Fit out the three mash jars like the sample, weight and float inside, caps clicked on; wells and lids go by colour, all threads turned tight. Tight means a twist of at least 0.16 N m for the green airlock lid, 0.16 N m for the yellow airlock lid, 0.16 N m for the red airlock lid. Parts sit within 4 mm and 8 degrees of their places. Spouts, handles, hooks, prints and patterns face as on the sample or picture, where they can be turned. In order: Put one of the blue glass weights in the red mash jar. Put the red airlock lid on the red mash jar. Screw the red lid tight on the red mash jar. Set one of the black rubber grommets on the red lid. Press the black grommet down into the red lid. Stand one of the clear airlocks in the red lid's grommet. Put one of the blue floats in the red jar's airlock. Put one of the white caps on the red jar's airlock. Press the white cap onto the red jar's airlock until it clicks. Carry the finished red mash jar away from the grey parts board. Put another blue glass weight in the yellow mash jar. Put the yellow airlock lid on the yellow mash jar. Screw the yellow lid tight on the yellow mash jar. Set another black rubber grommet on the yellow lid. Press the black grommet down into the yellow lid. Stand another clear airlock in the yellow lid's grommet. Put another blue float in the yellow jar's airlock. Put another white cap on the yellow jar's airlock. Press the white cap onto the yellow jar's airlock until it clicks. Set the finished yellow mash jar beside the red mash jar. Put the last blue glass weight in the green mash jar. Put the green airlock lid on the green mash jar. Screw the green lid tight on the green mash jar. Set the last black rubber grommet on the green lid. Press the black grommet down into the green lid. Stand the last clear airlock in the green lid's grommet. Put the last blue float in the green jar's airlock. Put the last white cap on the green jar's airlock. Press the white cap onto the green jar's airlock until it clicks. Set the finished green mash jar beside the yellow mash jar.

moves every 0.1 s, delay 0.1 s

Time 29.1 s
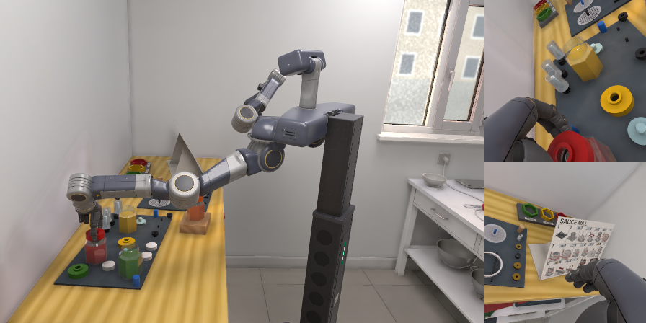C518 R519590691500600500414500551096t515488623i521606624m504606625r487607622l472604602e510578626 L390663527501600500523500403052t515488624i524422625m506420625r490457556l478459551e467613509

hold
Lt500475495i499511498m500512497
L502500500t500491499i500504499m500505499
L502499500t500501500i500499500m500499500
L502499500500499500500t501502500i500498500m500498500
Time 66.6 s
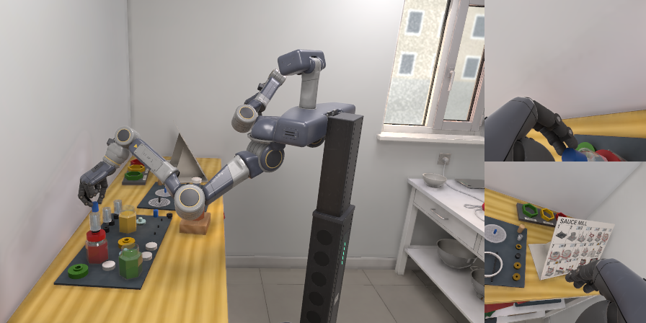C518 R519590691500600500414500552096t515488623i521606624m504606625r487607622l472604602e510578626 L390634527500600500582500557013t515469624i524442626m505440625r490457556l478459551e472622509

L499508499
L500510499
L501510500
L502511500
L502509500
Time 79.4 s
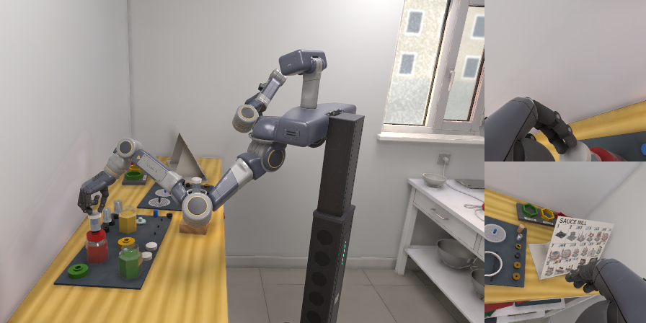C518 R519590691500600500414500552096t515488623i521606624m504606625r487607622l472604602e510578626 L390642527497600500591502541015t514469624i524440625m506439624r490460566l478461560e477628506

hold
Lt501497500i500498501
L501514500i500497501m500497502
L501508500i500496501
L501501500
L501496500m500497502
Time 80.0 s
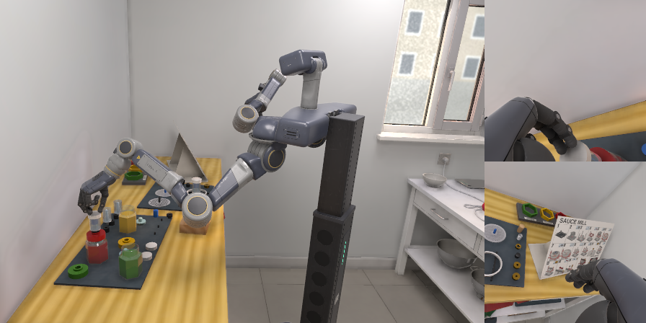C518 R519590691500600500414500552096t515488623i521606624m504606625r487607622l472604602e510578626 L390642527498600500591502541015t514469625i523439625m506439625r490460566l478461560e477628506

L502493500t502498500i501497501m500497501
L502493500i500501500
Lt500501500m500501499
Lt499502500
hold
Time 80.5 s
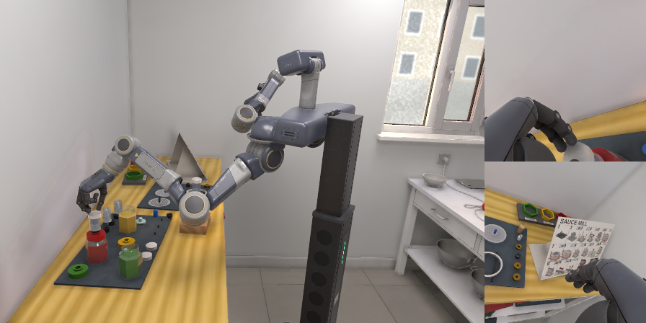C518 R519590691500600500414500551096t515488623i521606624m504606625r487607622l472604602e510578626 L390640527500600501591500541016t516467625i524437626m506436626r490460566l478461560e476626506

hold
hold
L503499499503500501500t500503500i500498500m500498500
L504498497506500503500t500511500i500489500m500489500
L504499495508500504500t500519500i500481500m500481500
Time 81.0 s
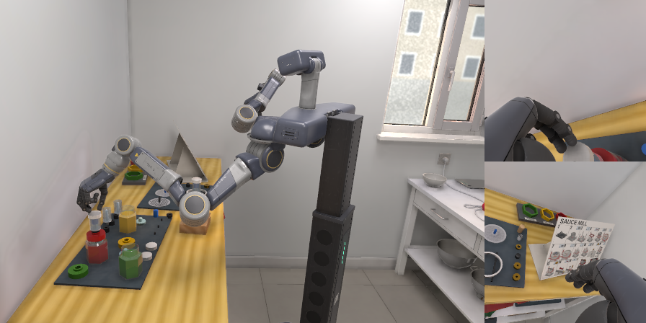C518 R518590691500600500414500551096t515488623i521606624m504606625r487607622l472604602e510578626 L390640527499600502591500541018t515469625i524437626m506437626r490460566l478461560e476627506

L504499494509500504500t500524500i500476500m500476500
L504500494510500504500t500519500i500482500m500482500
L504500494510500505500
L504501494510500504500t500504499i500497499
L504501493509500504500e512509496
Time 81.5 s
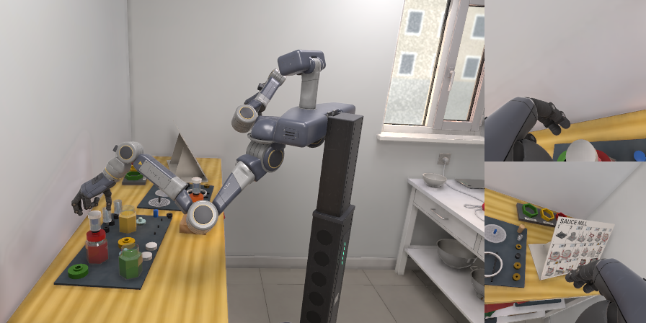C518 R519590691500600500414500552096t515488623i521606624m504606625r487607622l472604602e510578626 L391640524491598519591500541073t515497625i524409626m506409626r490460566l478461560e482633504

L504502494509500504500e512509497
L504503494510500504500e513512499
L504504494510500505500
L504505494510500505500
L504506494510500504500
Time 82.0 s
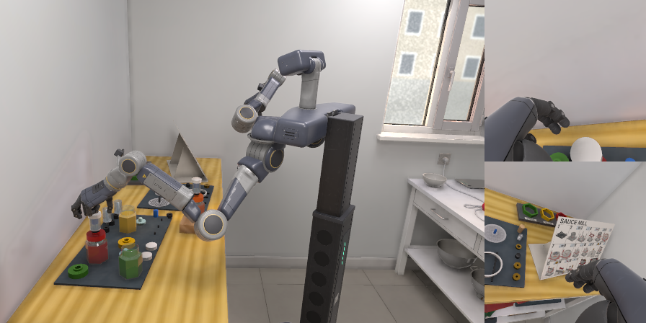C518 R519590691500600500414500552096t515488623i521606624m504606625r487607622l472604602e510578626 L392641522484592536591500541075t515498624i524409625m506408626r490460566l478461560e489639503

L505509494510500504500
L505513493509500504500
L504516494508500503500
L503518496505500502500
L502517498
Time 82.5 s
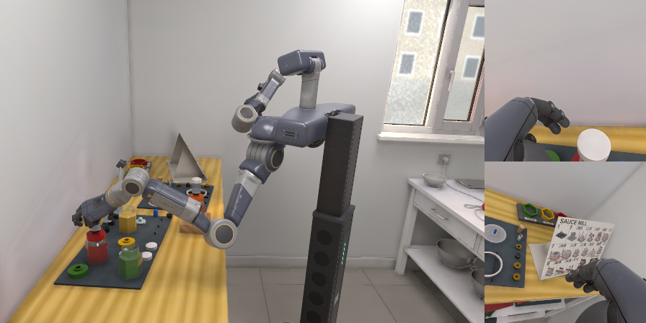C518 R519590691500600500414500552096t515488623i521606624m504606625r487607622l472604602e510578626 L393647519477583552591500541075t515498624i524409625m506408626r490460566l478461560e497646506

L502512499
L502508500
L502504500
hold
hold
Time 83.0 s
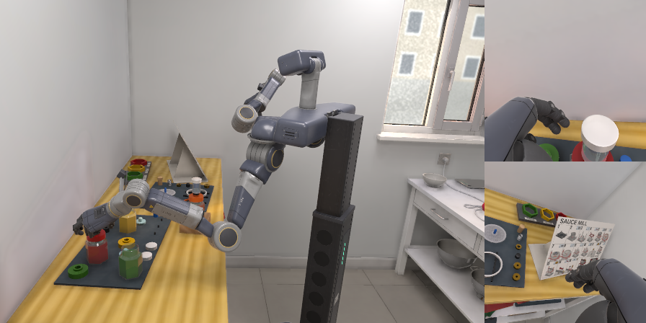C518 R519590691500600500414500552096t515488623i521606624m504606625r487607622l472604602e510578626 L394654518476581553591500541075t515498624i524409625m506408626r490460566l478461560e499649508

hold
L500504504
L498509508
L497511510
L497511510
L497512511
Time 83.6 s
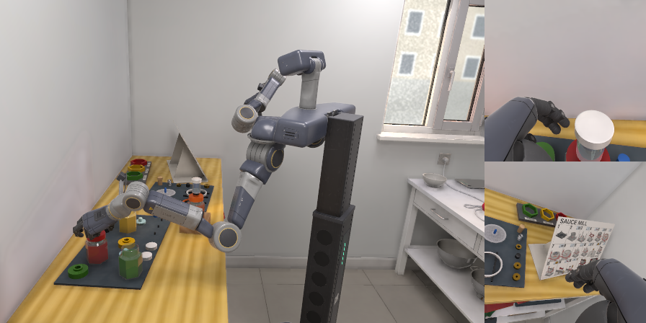C518 R519590691500600500414500552096t515488623i521606624m504606625r487607622l472604602e510578626 L393657520477582553591500541075t515498624i524409625m506408626r490460566l478461560e499650510

L497512511e501502503
L497510510
L498508508
L500505505
L501501502
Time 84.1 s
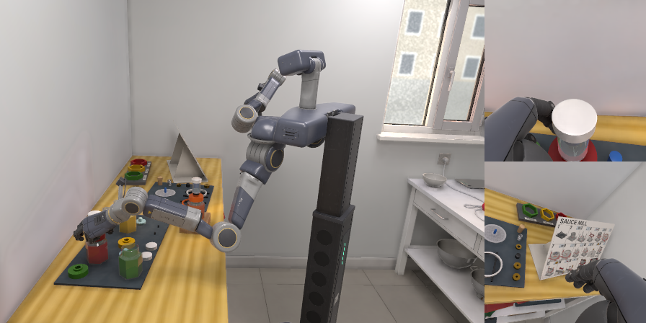C518 R519590691500600500414500552096t515488623i521606624m504606625r487607622l472604602e510578626 L390664526477581553591500541075t515498624i524409625m506408626r490460566l478461560e499652512

hold
hold
Lt500494500i500506500m500504499
Lt500493500
Lt500494500i500506500m500505500
Lt500494500i500506500m500505500
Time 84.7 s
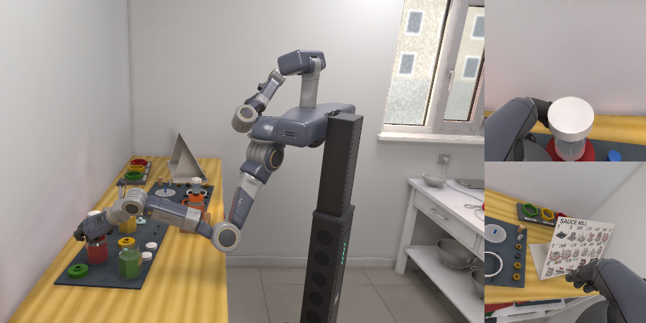C518 R519590691500600500414500552096t515488623i521606624m504606625r487607622l472604602e510578626 L390664526477582553591500541066t515493624i524413625m506412625r490460566l478461560e500652512

Lt500495500i500506500m500505500
Lt500495500i500506500m500505500
Lt500501500i500500501m500505500
Lm500501500
Lt500488499i499506499m500504499r500500499l501500499
Lt501475497i499513498m500510498r500500497l501500497
L502498500t502467493i499516497m500515496
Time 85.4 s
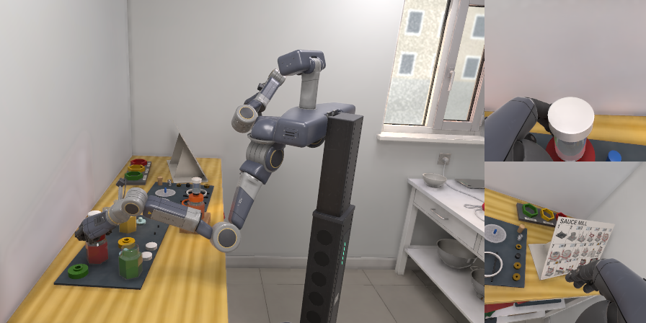C518 R519590691500600500414500552096t515488623i521606624m504606625r487607622l472604602e510578626 L390664526477582553591500541056t515489624i524419626m506418625r490460566l479461560e499652512

L504490499500497501500r500500497l501500497
L507480499500493501500t502468492i498518497m499517496r500500497
L511470499501488501500r500500497l500500498
L516465498500484501500r500500497l500500498
L518465498500482500500
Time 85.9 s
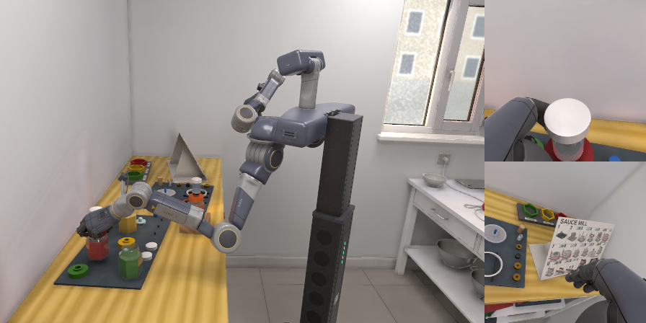C518 R518590691500600500414500551096t515488623i521606624m504606625r487607622l472604602e510578626 L392658525471581551587500550052t514487624i524420625m506419625r490460561l479461555e500653513

L518467498500482500500t505468493r500499497l500499498
L519469498500482500500e496498500
L520470498500481500500e494496499
L522471498500481500500r499499498l500499498e491495500
L523471498500482500500e489495500
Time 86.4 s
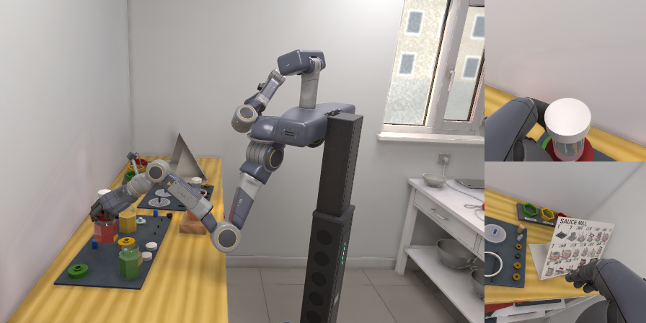C518 R518590691500600500414500552096t515488623i521606624m504606625r487607622l472604602e510578626 L401642524455581538565500576052t515487624i523420625m505419625r491459558l479460553e499653514

L524472497500482500500e486493499
L525473497500482500500m500516496r500498499l500499499e484491499
L526474497500482500500e483489499
L525475497500482500500e482488499
L519482498499487500500e486490499
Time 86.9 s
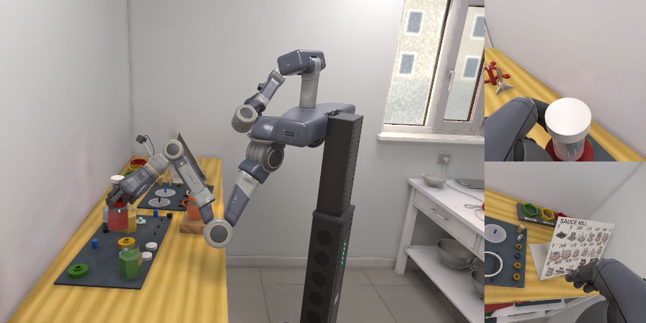C518 R518590691500600500414500552096t515488623i521606624m504606625r487607622l472604602e510578626 L413628522445581521535500594052t515487624i523420625m505420625r490457556l478458551e493649514

L511490499499493499500e491494499
L507492500500497500500e493496502
L502483503500498503500e487504525
L501480503500498504500e483512555
L508494501500496499500e490516572
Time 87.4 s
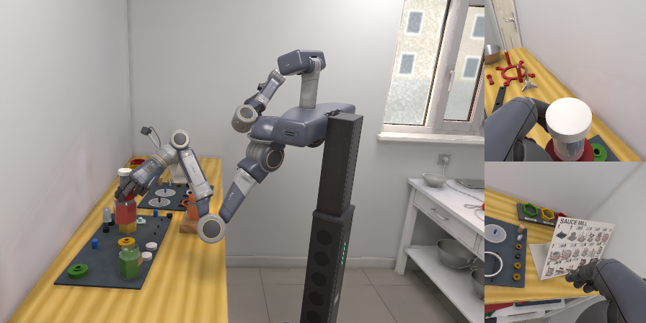C518 R518590690500600500414500552096t515488623i521606624m504606625r487607622l472604602e510578626 L418621521441580512521501598052t515487624i523420625m505420625r490457555l478458550e487647518

L513506498500495496500e499512557
L512503498499495497500e501505529
L509496497499495499500e497499510
L511489497500493500500e492495515
L518482497500488500500e487490537
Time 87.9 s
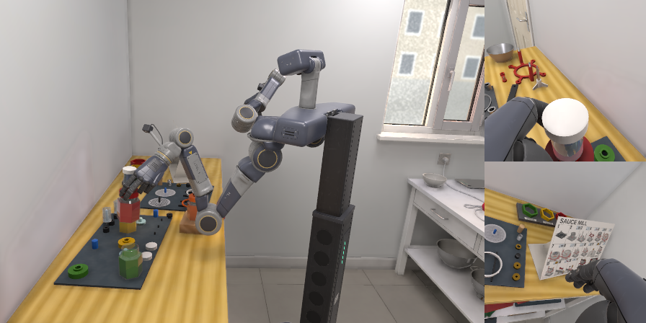C518 R519590691500600500414500551096t515488623i521606624m504606625r487607622l472604602e510578626 L422620520442581508513500599052t515487624i523420625m505420625r490457555l478458550e484651541

L525477499500483500500e485484552
L527475500500481500500e486481550
L528475499499481500500e488479542
L527475497499482500500e489478535
L527475496500482499500e489477529
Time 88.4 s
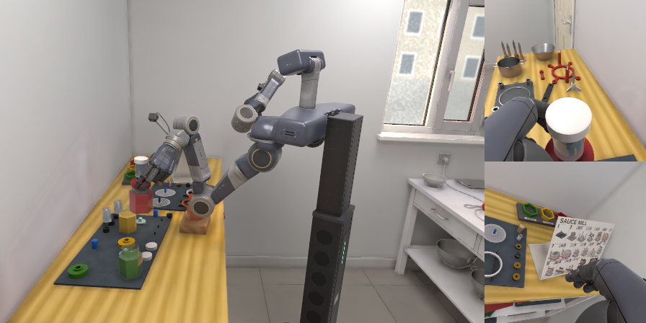C518 R519590691500600500414500552096t515488623i521606624m504606625r487607622l472604602e510578626 L433610518442581490484500599052t515487624i524420625m505420625r490457555l478458550e477643563

L526475496500481499500e490477524
L526475497500481500500t502467492e491476521
L526474497499481500500e492476519
L526474497499481500500e494474521
L526475497500481500500e496472523
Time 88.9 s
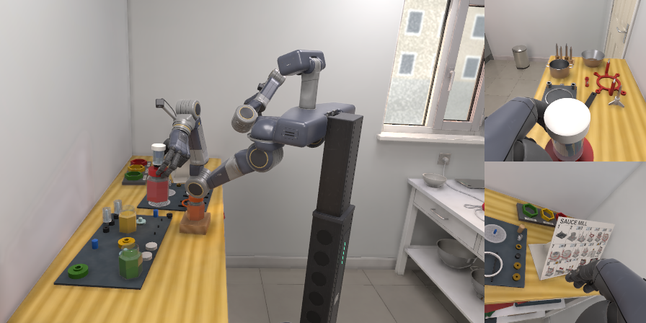C518 R518590691500600500414500551096t515488623i521606624m504606625r487607622l472604602e510578626 L447598515449581472451500587052t514487624i524420625m505419625r490457555l478458550e472630576

L526475497500481500500e497471522
L525474496499481500500e498471519
L523477496499483500500e499473516
L520481497500486500500t505467492m501516496e500477514
L514486498500490500500e500484509
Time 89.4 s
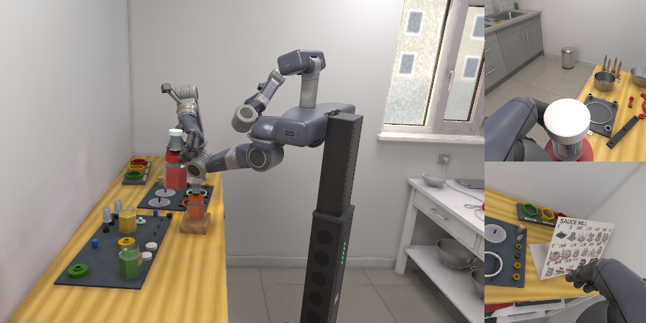C518 R519590691500600500414500552096t515488623i521606624m504606625r487607622l472604602e510578626 L460586513462581456424500565052t513487624i524421625m505419625r490457555l478458550e470614586

L507492499e501493505
L503497500
hold
hold
hold
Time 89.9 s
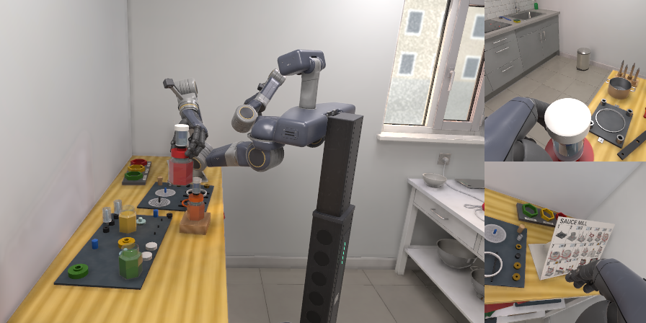C518 R519590691500600500414500552096t515488623i521606624m504606625r487607622l472604602e510578626 L464583512466582453419500558052t514487624i524421625m506419625r490457555l478458550e470609589

hold
B504496497
B511488490
B520478482
B527469475
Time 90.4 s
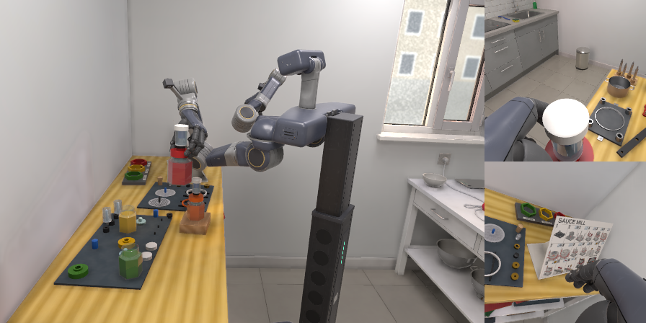C518 R520589692500600501415500553096t515488623i521606624m504606625r487607622l472604602e510578629 L462583514466582454420500559052t514487624i524421625m506419625r490457555l478458550e470609593

Lt505467492 B534461470
B539456466
B541453463
B541452462
B539454464
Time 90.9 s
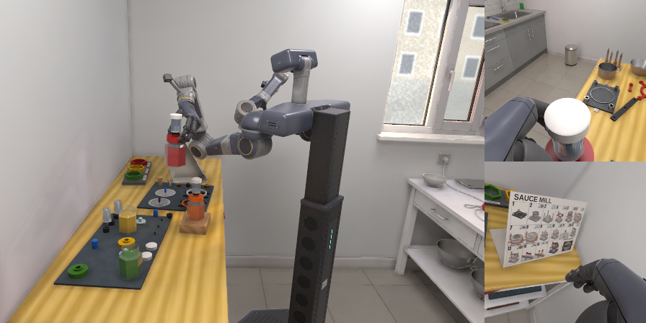C518 R529590728500600500422500562096t515488623i521606624m504606625r487607622l472604602e512578665 L451583558460581457427501569052t515487624i524420625m506419625r490457555l478458550e468609633

B536459467
B530465472
B524473478
B516482485
B508492493
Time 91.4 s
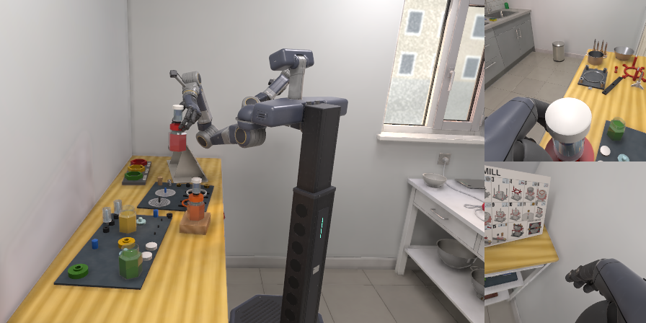C518 R543591761500600500429500571096t515488623i521606624m504606625r487607622l472604602e518577698 L446582601456581462435500576052t515487624i524420625m506419625r490457555l478458550e470609672

B505496496
B512493491
B523485483
B533478475
B540472469
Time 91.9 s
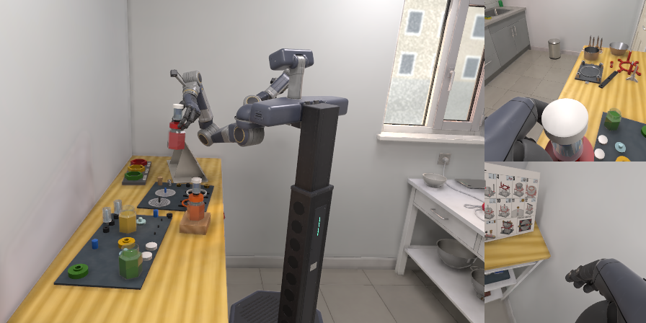C518 R546589765500600501432499573096t515488623i521606624m504606625r487607622l472604602e520578708 L443583609454582465438499579052t515487624i524420625m506419625r490457555l478458550e471609684

B546467465
B549465463
B549465462
B547467463
B544469466
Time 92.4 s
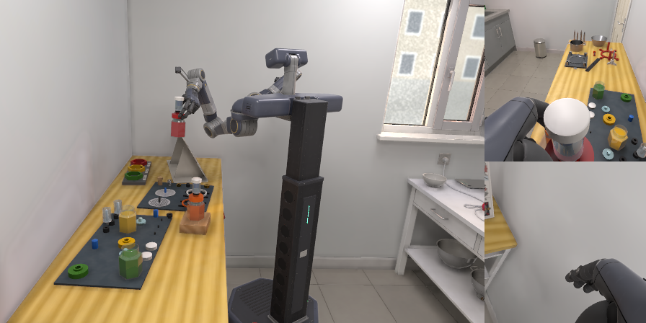C518 R559590801500600500442500582096t515488623i521606624m504606625r487607622l472604602e525578744 L437583660450581470450501586052t515487624i524420625m506419625r490457555l478458550e474609727

B539473470
B531478476
B522484482
B513491490
Lt505467492i498517498
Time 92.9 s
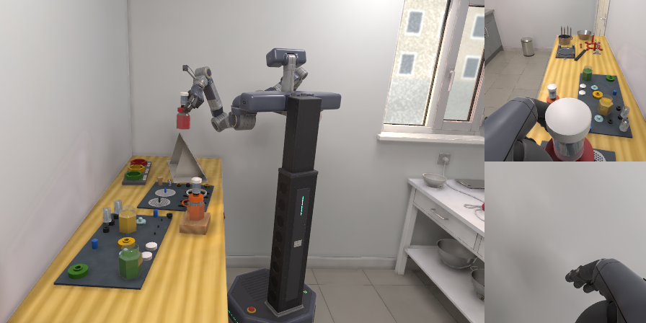C518 R573591825500600499451501587096t515488623i521606624m504606625r487607622l472604602e533577772 L437583698447581475459501591052t515487624i524420625m506419625r490457555l478458550e480609760

hold
hold
hold
hold
hold
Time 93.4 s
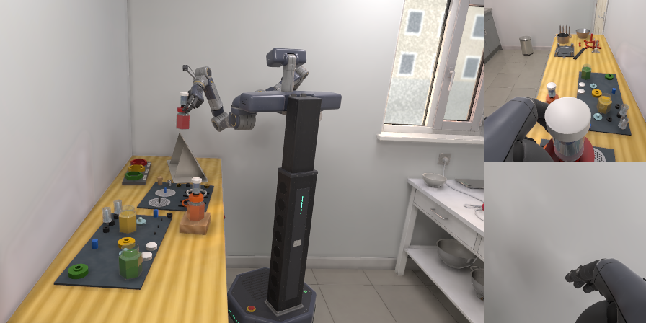C518 R573590824500600500452500587096t515488623i521606624m504606625r487607622l472604602e534578773 L436583697447582476459500591052t516487624i524420626m506419625r490457555l478458550e480609761

hold
hold
hold
hold
hold
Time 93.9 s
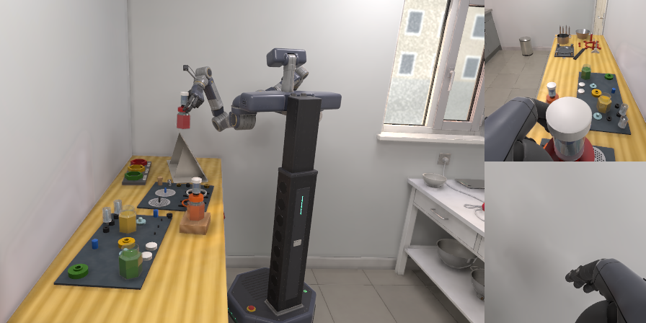C518 R573590825500600500452500588096t515488623i521606624m504606625r487607622l472604602e534578773 L436583698447581476459500591052t516487624i524420626m506419625r490457555l478458550e480609761

hold
L496503507500503500500e510501504
L489508513500507500500e521501508
L481514520500512500500e531499511
L475518526500515500500e535497511
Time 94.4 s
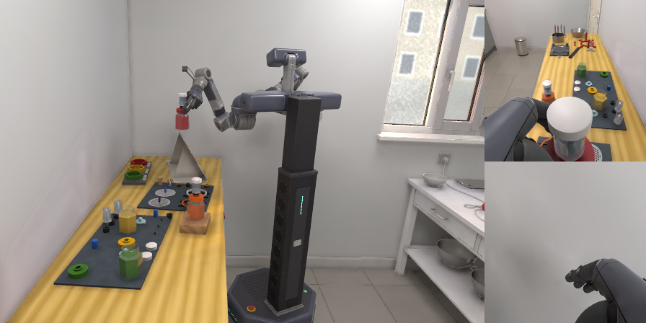C518 R573590825500600500452500588096t515488623i521606624m504606625r487607622l472604602e534578773 L433585701446582479464500593052t516487624i524420626m506419625r490457555l478458550e484609763

L471521531500517501500e530502507
L469523532500518501500e517510501
L468524532500518500500t502467492e509514498
L468525531501518500500e505513497
L469525531501518500500
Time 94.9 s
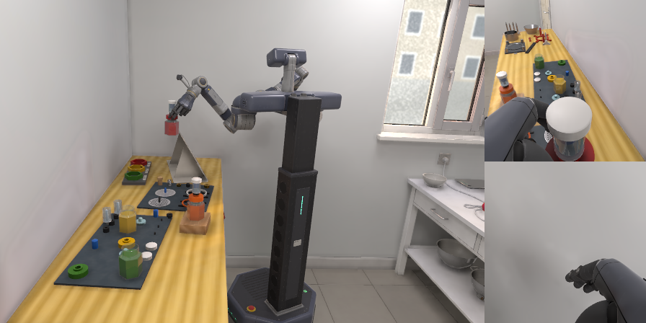C518 R573590825500600500452500588096t515488623i521606624m504606625r487607622l472604602e534578773 L416598718442582496494501600052t516487624i524420626m506419625r490457555l478458550e496612766

L470526530500518500500e498518494
L470526530500518500500e496517493
L469526530500519501500e497513494
L469526530501519501500
L470526529501518500500
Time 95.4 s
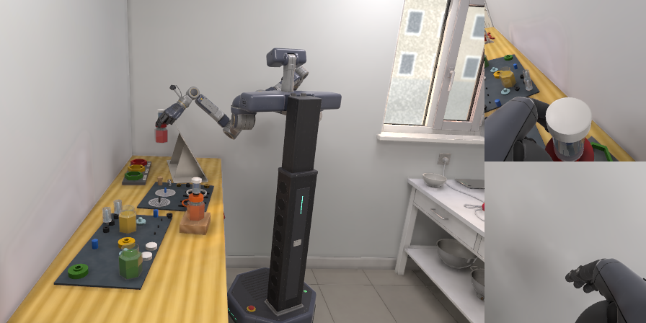C518 R573590825500600500452500588096t515488623i521606624m504606625r487607622l472604602e534577773 L398613736445582516528500596052t515487624i524420626m506419625r490457555l478458550e496620763

L471524528500517500500
L472522525500516501500
L479517519500512501500
L487510512500508501500
L495502505
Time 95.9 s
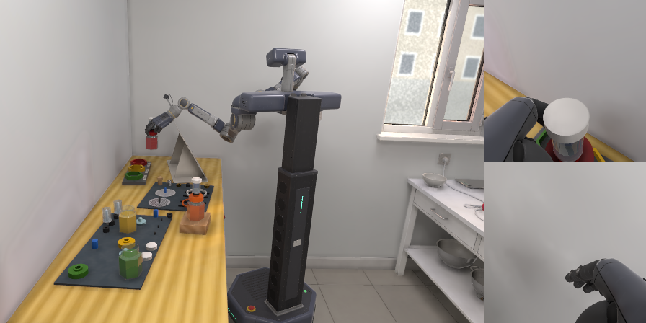C518 R573590825500600500452500588096t515488623i521606624m504606625r487607622l472604602e534578773 L383628751452582531554500584052t515487624i524420626m506419625r490457555l478458550e492624760

hold
L502496499501501500500
hold
hold
hold
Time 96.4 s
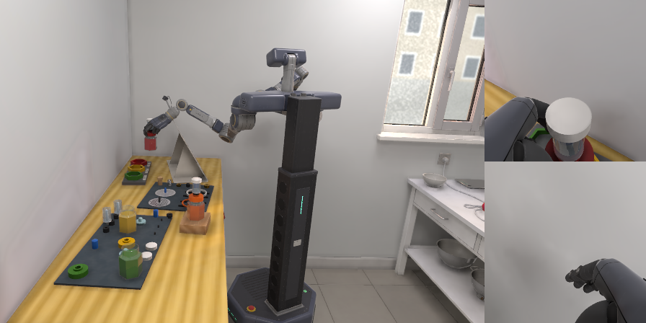C518 R573590825500600500452500588096t515488623i521606624m504606625r487607622l472604602e534577773 L381629753453582534558499581052t515487624i524420626m506419625r490457555l478458550e491625759

hold
L502497498
Lt505467492m499516496
hold
L502497499
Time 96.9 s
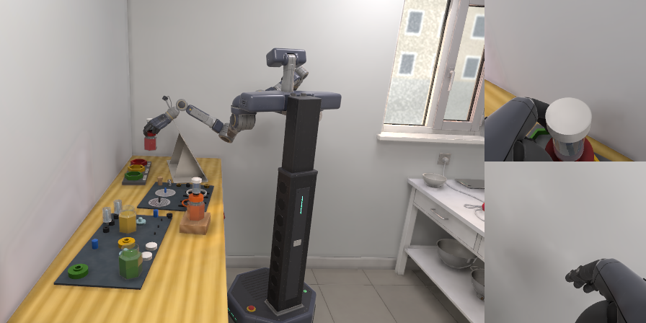C518 R573590825500600500452500588096t515488623i521606624m504606625r487607622l472604602e534578773 L381629753453582534558499581052t515487624i524420626m506419625r490457555l478458550e491624759

hold
hold
hold
Le498504498
L502497499e492513491
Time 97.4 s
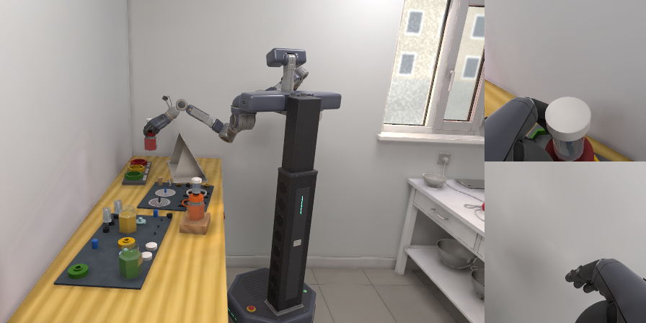C518 R573590825500600500452500588096t515488623i521606624m504606625r487607622l472604602e534578773 L381629753453582534558499581052t516487624i523420626m505419625r490457555l478458550e491624759

Le487520484
Le485521481
Lt502467492m501516496e484520480
L502497499e484518480
Le484515479
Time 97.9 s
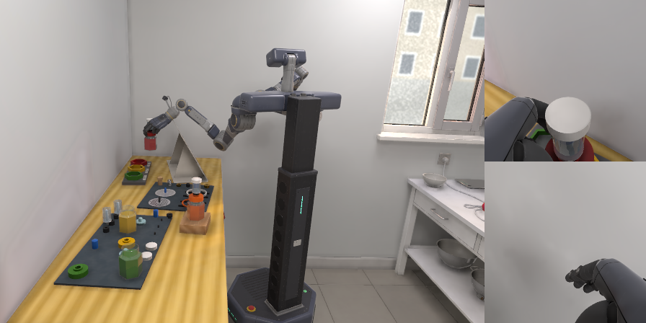C518 R573590825500600500452500588096t515488623i521606624m504606625r487607622l472604602e534578773 L381629753453582534558499582052t515487624i523420626m506419625r490457555l478458550e484634751

L502497499500500501500e484513479
Le484511479
L502497499500500500500e488507486
Le494502495
hold
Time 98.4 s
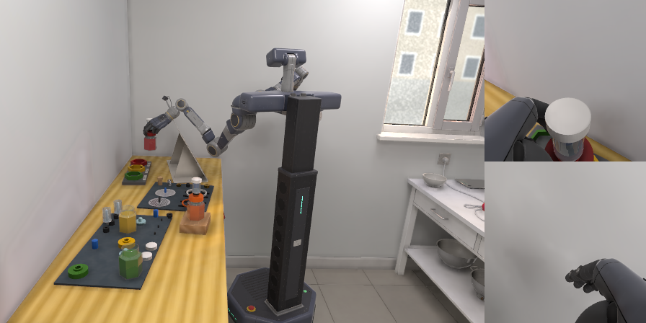C518 R573590825500600500452500588096t515488623i521606624m504606625r487607622l472604602e534578773 L381629753453582533558500582052t514487624i524420626m506419625r490457555l478458550e476641740

hold
hold
hold
hold
L501494499e495499497
L500490500e489498493
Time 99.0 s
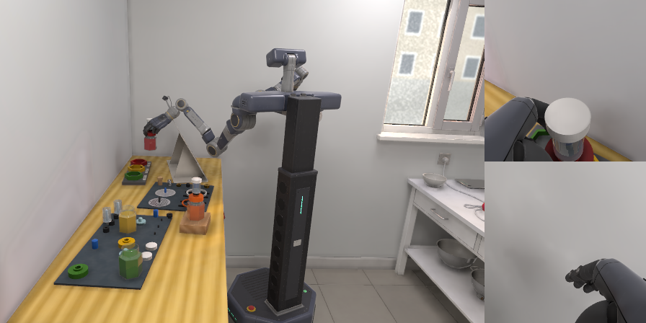C518 R573590825500600500452500588096t515488623i521606624m504606625r487607622l472604602e534578773 L381629753453582534558500582052t514487624i524420626m506419625r490457555l478458550e476641740

L499488501e484497489
L499488501e481498485
L500490501e479499481
Le479500478
L503498499t505467492e481501475
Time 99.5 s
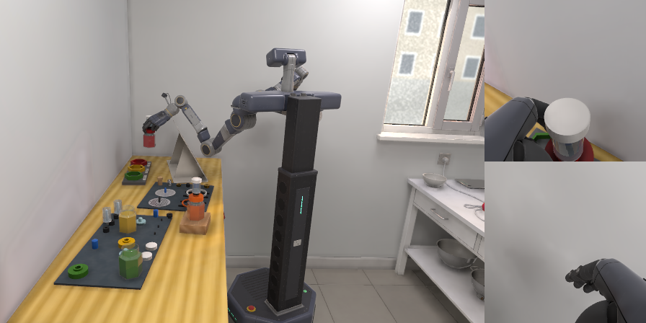C518 R573590825500600500452500588096t515488623i521606624m504606625r487607622l472604602e534578773 L380625754453582533558500582052t514487624i524420626m506419625r490457555l478458550e468640733

L504502498501501500500e484503474
L505505497e488504476
L505507496e492503480
L504506497e495502485
L503502498500500500500e497500492
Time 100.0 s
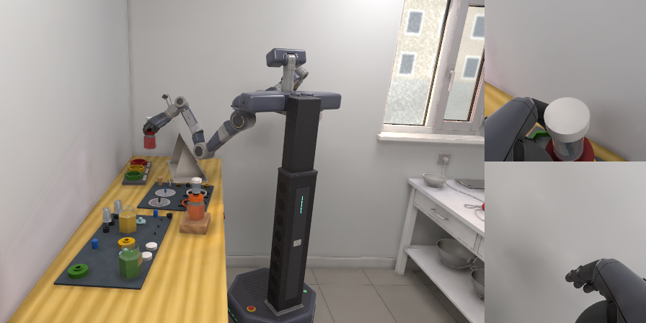C518 R573590825500600500452500588096t515488623i521606624m504606625r487607622l472604602e534577773 L381628753453582534558499581052t515487624i524420626m506419625r490457555l478458550e460642720

L503499499e498499498
hold
hold
hold
Le495497495
